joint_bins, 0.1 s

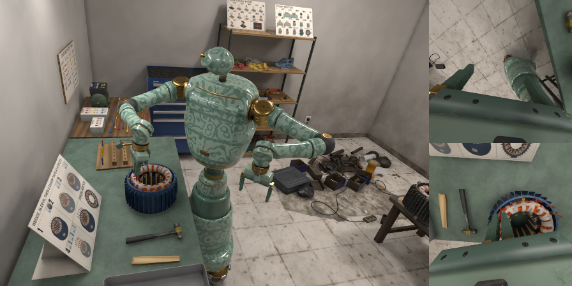R joints 80 28 -78 92 108 -118 131, 515 -136 1026, 13 -8 -99, -50 -87 0, 6. L joints 64 81 -64 128 119 -109 81, 338 358 1040, -1 -1 -100, 0 -100 1, 110. Torso joints 400. Base. Camera 1245 585 1772, -78 -38 -49, -49 86 11

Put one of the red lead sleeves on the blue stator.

126 128 128 128 126 130 127 0 128 128 128 128 128 128 128 255 128 128 128 128
